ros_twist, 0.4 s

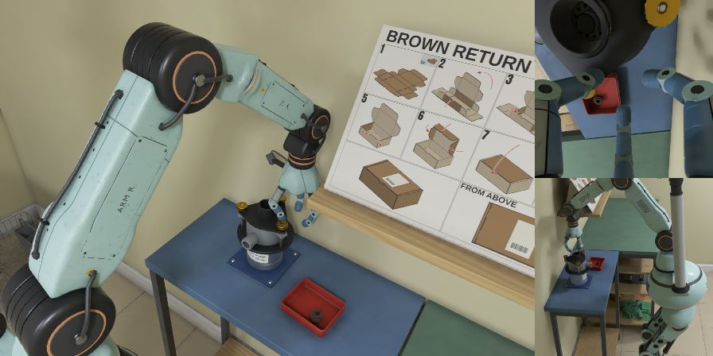R 500 -76 179, -1 0 -100, 78 -63 -1, 45, tips 0 -32 147, 26 15 147, -26 15 147. Base. Camera -158 -442 834, 66 46 -59, 59 -81 4

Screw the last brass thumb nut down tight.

twist: {linear: {x: -0.025, y: -0.071, z: -0.002}, angular: {x: 0.00, y: 0.00, z: 0.00}}
gripper: {position: 0.043}
thumb: {thumb_x: 0.000, thumb_y: -0.009, thumb_z: 0.001}
index: {index_x: 0.000, index_y: 0.000, index_z: 0.000}
middle: {middle_x: 0.000, middle_y: 0.000, middle_z: 0.000}
cmd_vel: {linear: {x: 0.000, y: 0.000}, angular: {z: 0.000}}
